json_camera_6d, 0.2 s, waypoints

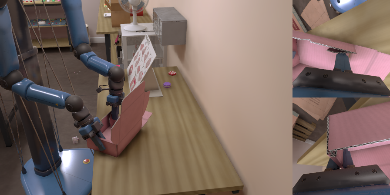R -187 212 1195, 51 83 23, 44 -47 76, 15. L -155 98 1365, -7 93 35, 43 -29 86, 0. Base. Camera 1569, -1 -87 -50
{"right": {"position": [-0.187, 0.212, 1.195], "rotation": [-0.742, 0.291, 0.604, 0.436, -0.475, 0.765], "gripper": 0.015}, "left": {"position": [-0.155, 0.098, 1.365], "rotation": [-0.901, -0.208, 0.381, 0.429, -0.288, 0.856], "gripper": 0.000}, "base": [0.000, 0.000, 0.000]}

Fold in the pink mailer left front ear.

{"right": {"position": [-0.189, 0.216, 1.198], "rotation": [-0.755, 0.289, 0.588, 0.434, -0.452, 0.779], "gripper": 0.000}, "left": {"position": [-0.166, 0.077, 1.342], "rotation": [-0.899, -0.235, 0.370, 0.428, -0.295, 0.854], "gripper": 0.040}, "base": [0.000, 0.000, 0.000]}
